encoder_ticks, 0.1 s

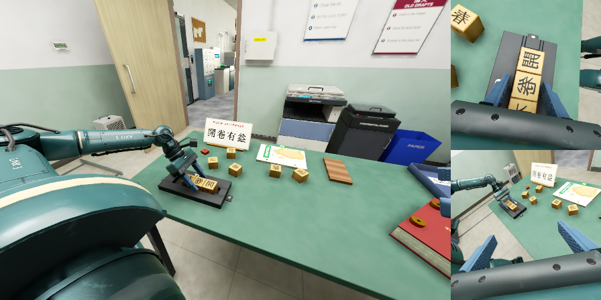R joints 56 35 -17 119 -79 85 -3, 399 -82 293, 14 87 -46, 97 -21 -11, 110. L joints 71 101 -84 109 -55 62 -75, 347 397 43, 20 -56 -80, -94 -34 0, 57. Torso joints 352. Base. Camera 98 58 442, 65 55 -53, 65 -76 0
2689,2451,1852,3400,1149,3020,2012,110,2852,3195,1089,3290,1424,2757,1198,57,352,0,0,2048

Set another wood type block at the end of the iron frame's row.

2689,2451,1852,3400,1149,3020,2012,110,2855,3197,1095,3291,1424,2763,1203,57,352,0,0,2048
